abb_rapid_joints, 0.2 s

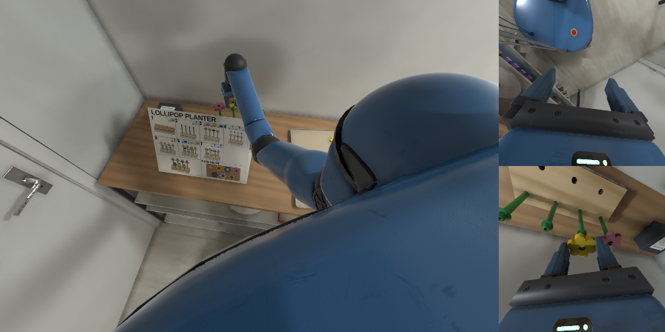R joints 15 39 75 0 -96 -1, 690 -378 204, 29 -7 -95, 25 97 0, 49. L joints 0 -52 143 0 -92 0, 138 215 74, 0 0 -100, 0 100 0, 94. Torso joints 715. Base. Camera 85 -39 824, 41 -29 -87, -58 -82 0
T_ROB_R: MoveAbsJ [14.9,39.3,74.6,0.2,-96.4,-0.5], vmax, fine, tool0;
T_ROB_R: g_MoveTo 49.5;
T_ROB_L: MoveAbsJ [-0.4,-51.6,143.3,0.1,-91.8,0.4], vmax, fine, tool0;
T_ROB_L: g_MoveTo 94.0;
Set_torso [715.1];
Set_base [0.0,0.0,0.0];

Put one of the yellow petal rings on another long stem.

T_ROB_R: MoveAbsJ [14.8,38.3,73.8,0.1,-94.7,-0.4], vmax, fine, tool0;
T_ROB_R: g_MoveTo 39.5;
T_ROB_L: MoveAbsJ [-0.5,-51.5,143.2,0.1,-91.8,0.5], vmax, fine, tool0;
Set_base [-0.1,0.0,0.0];
